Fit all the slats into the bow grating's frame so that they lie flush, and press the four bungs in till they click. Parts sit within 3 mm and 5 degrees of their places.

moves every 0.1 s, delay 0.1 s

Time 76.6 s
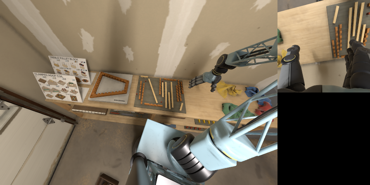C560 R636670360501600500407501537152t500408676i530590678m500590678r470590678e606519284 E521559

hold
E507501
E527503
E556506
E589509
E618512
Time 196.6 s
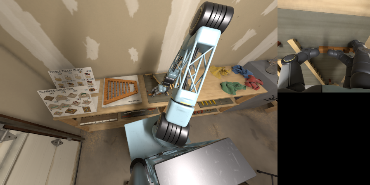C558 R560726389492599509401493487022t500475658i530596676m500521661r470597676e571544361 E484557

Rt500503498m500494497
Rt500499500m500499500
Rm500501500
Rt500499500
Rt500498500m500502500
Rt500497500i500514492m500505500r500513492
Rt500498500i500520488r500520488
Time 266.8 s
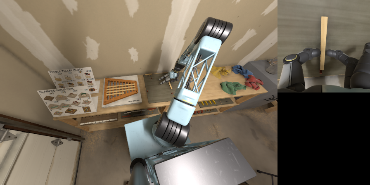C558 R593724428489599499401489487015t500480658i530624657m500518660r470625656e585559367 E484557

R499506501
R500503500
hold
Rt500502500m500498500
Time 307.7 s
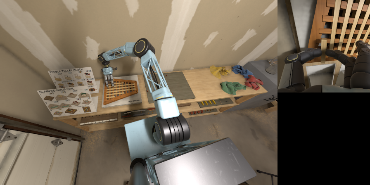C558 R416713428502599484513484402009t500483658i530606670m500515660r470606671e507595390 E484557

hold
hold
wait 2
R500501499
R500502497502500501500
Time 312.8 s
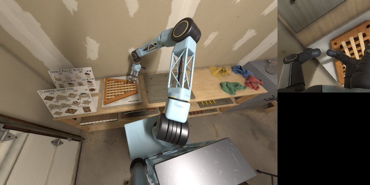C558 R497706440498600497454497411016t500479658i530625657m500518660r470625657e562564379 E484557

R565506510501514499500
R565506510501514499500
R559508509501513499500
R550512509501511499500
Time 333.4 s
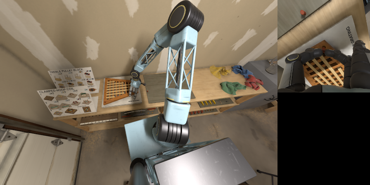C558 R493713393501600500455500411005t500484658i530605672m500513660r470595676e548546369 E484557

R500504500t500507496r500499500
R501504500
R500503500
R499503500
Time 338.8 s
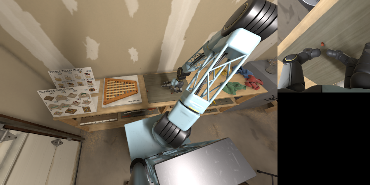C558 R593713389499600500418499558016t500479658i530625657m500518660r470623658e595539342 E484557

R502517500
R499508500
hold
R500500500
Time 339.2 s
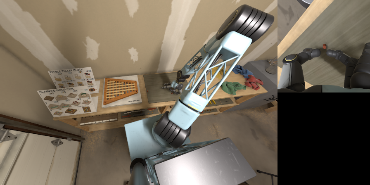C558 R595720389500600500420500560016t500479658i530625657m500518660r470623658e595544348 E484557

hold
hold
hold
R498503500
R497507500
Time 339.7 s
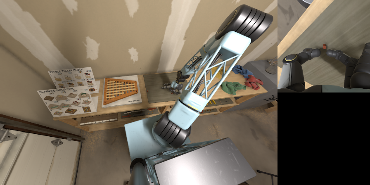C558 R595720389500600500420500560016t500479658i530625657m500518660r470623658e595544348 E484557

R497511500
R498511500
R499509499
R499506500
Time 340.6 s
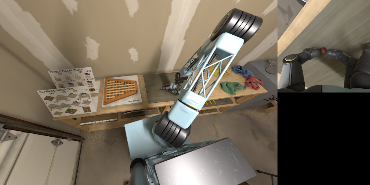C558 R594726389500600500420500560015t500480658i530625657m500518660r470623658e594547352 E484557

Rt500504500m500495500
Rt500504500m500495500
Rm500495500
Rt500499499m500499499
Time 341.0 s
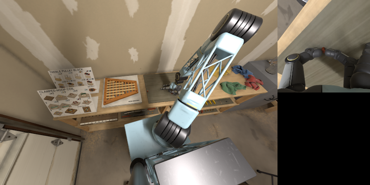C558 R594726389500600500420500560006t500484658i530625657m500513660r470623658e594547352 E484557

Rt500501498i500497503m500496497r500499501
Rt500502497i500493506m500495496r500494505
Rt500503498i500493506r500490508
Rt500504498i500492506m500495498
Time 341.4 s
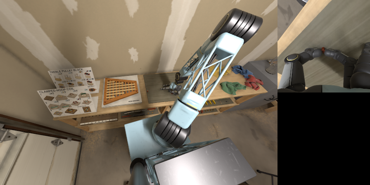C558 R594726389500600500420500560005t500483658i530622659m500512660r470622660e594547352 E484557

Ri500492506r500492506
Ri500492506r500492505
R500499500i500492505r500492505
R500493500i500492505r500493505
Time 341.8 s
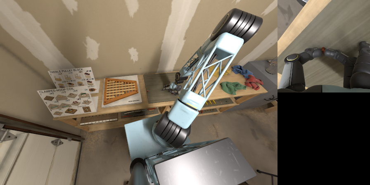C558 R594726389500600500420500560005t500483658i530613667m500512660r470611668e594547352 E484557

R499484500i500493505r500492504
R496472501500501500500i500492505r500495503
R491464502500504500500i500495503r500499500
R480463506500509500500i500501499r500497501
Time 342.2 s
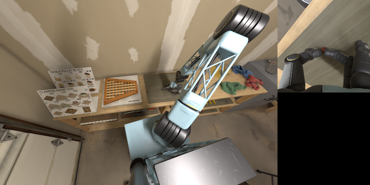C558 R593720389500600500420500560005t500484658i530605672m500512660r470601674e593543348 E484557

R468467510500513500500i500501499r500497501
R455477516500518500500i500499500r500496502
R448485518499522500500r500496502
R444492519499523500500i500497501r500496502
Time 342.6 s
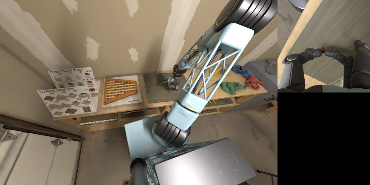C558 R581706393500600501432500574005t500484658i530602673m500512660r470599675e582533344 E484557

R443494519500523500500i500496502r500497501
R443496519500523500500
R444496519500524500500i500496502r500499500
R444498519500524500500
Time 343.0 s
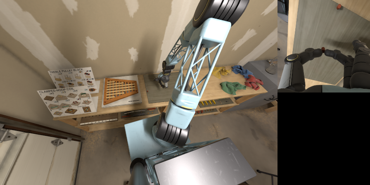C558 R555703403501600500465500594005t500484658i530597675m500512660r470595676e557531352 E484557

R444499519500523500500
R444500519500523501500
R444501519500523501500
R443503519500524500500
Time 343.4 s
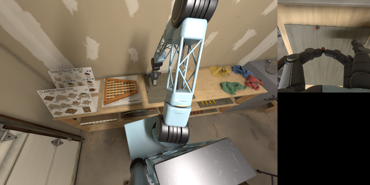C558 R535703410500600500495500600005t500484658i530596676m500512660r470594676e543532356 E484557

R440504520500525500500
R437506521501526500500e452514509
R438507521501525500500e453516508
R441507520500524500500
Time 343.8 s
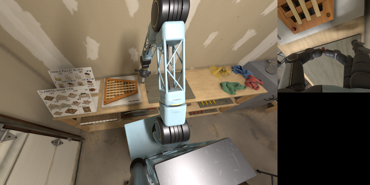C558 R510704419500600500531500595005t500484658i530595676m500512660r470594676e524537360 E484557

R451510516500520500500
R465514511501515500500
R481515506501509500500
R493514502
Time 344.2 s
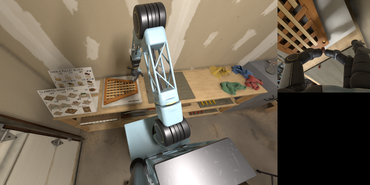C558 R489709426501600500559500581005t500484658i530595676m500512660r470594676e505546363 E484557

R499510501
hold
hold
hold
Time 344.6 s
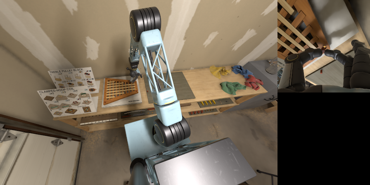C558 R488713426500600500560500580005t500484658i530595676m500512660r470594676e504548365 E484557

hold
R502500501503500500500
R503500502505500499500t500505498m500492496r500501500
R502501501t500506497m500491495
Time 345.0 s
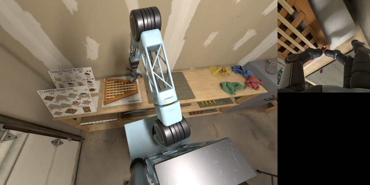C558 R488713426500600501560499580005t500484658i530595676m500512660r470594676e504547364 E484557

R500503500m500490495
R500505501i500499500r500499500
R501504500
R500503499
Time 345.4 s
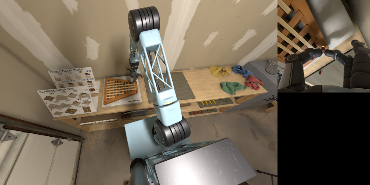C558 R488714427501600504559496580005t500484658i530595676m500512660r470595676e503548364 E484557

R500503500
R500503501
R501503500
R501504500
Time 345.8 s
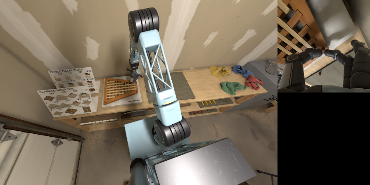C558 R488715427501600504559496580005t500484658i530594676m500512660r470594676e502548365 E484557

R501505500
R501505500
R501506500
hold
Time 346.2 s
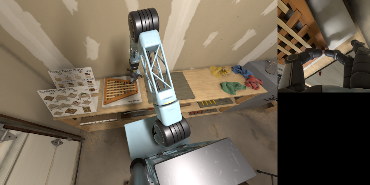C558 R488716428501600505559496580005t500484658i530594676m500512660r470594676e503549365 E484557

hold
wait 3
R501506500t500511494i500504498m500484491r500504499
R501508500t500517491m500476485r500504498
R501510500t500518489i500502499m500474483r500502499
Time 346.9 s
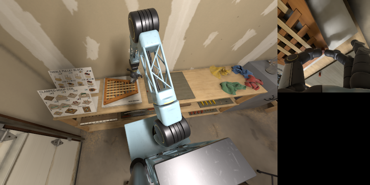C558 R489716428501600505559496580005t500483657i530595676m500512659r470595676e502549366 E484557

R501511500i500499500r500498500
R501513500t500517490i500498501r500498501
R501514501r500498501
hold
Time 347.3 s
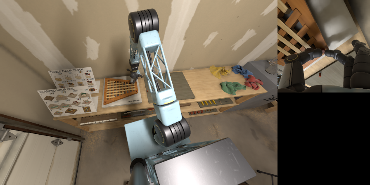C558 R488717428501600505559496580005t500483657i530596675m500512659r470596675e502550367 E484557

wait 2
R500510501
hold
R499510502
hold
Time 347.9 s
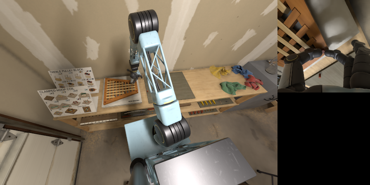C558 R488718428501600504559496580005t500483657i530595676m500512659r470595676e502551367 E484557

hold
hold
R500510501
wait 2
R501508501t500509496m500486493
R500505501t500499500m500499500
R500501501m500500501
R500496501t500499500m500501500
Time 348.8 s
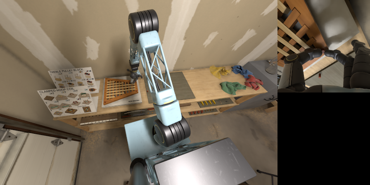C558 R489718428501600504559496580005t500483657i530595676m500512659r470595676e502550367 E484557

R500489500t500499500m500502500
R503484498500499500500t500498500m500502500
R513482489500493500500t500497500i500508496m500506500r500508496
R525483480499487500500i500518490m500505501r500516491
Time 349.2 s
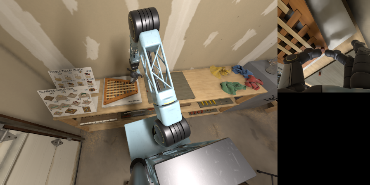C558 R489714427501600505559496581008t500481657i530595676m500513659r470595676e503548364 E484557

R538489469499479501500t500499501i500520488r500517491
R547496462498474501500i500518488m500502501r500516490
R551500458498472500500i500513490r500514490
R549501458498473499500i500509493m500501500r500511491
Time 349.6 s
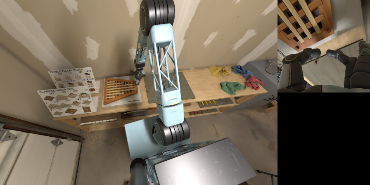C558 R503709415500600504535497594015t500479658i530615665m500517660r470613666e517539360 E484557

R543504463498476499500
R535509471497481500500i500503498r500504496
R523518482498488500500i500501499r500502498
R513524490499494499500
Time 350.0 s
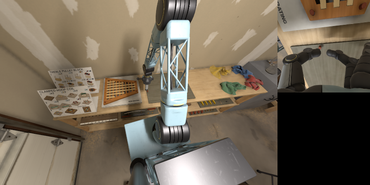C558 R521711400499600501500499600016t500479658i530624657m500518660r470623658e532535359 E484557

R504523495499497499500
R501516499i500503497
R501508500
hold
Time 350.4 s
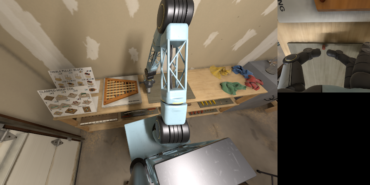C558 R524720397500600500494500600016t500479658i530621660m500518660r470624657e533540364 E484557

hold
hold
hold
R500504500i500504496
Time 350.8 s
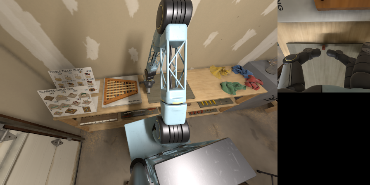C558 R524720397500600500494500600016t500479658i530622660m500518660r470624657e532541365 E484557

R501508500
R501512500
R501511501
R500509500
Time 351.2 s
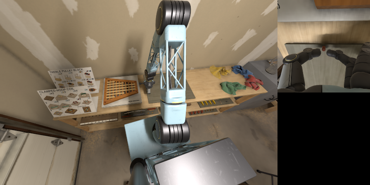C558 R524723397500600500494500600016t500479658i530622660m500518660r470624657e532543366 E484557

R500506500
R500503500
hold
Rt500502500i500503497m500498500
